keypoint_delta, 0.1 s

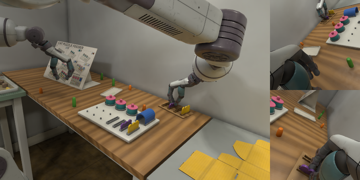R 261 430 992, -4 100 6, -66 -7 75, 1, tips 22 46 153, 34 67 154, 9 68 154. L -390 338 1031, 0 100 1, -94 0 -34, 30, tips 22 -33 153, 34 -83 155, 9 -84 154. Base. Camera 473, 3 35 94, 100 -8 0

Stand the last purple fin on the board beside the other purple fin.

R500500500497499503503500497t502515494i498491496m499493497 L500500500504499501496499498t500500500i500500501m500500500 B500500500
